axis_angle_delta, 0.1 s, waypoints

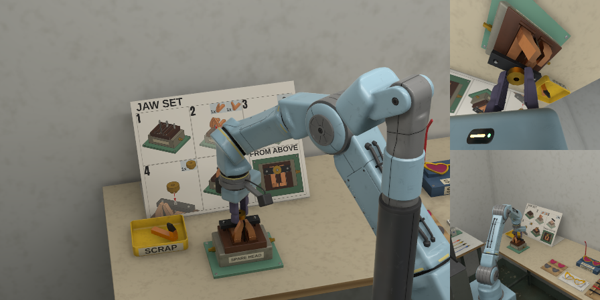R 560 276 925, -1 1 -100, -71 71 1, 27. Base. Camera -777 531 1877, 85 -15 -50, -20 -98 -4

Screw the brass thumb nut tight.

position: 1.1 0.6 -0.1; rotation: -0.01 0.01 -1.00 41.2; gripper: 0.0
base: 0.0 0.0 0.0
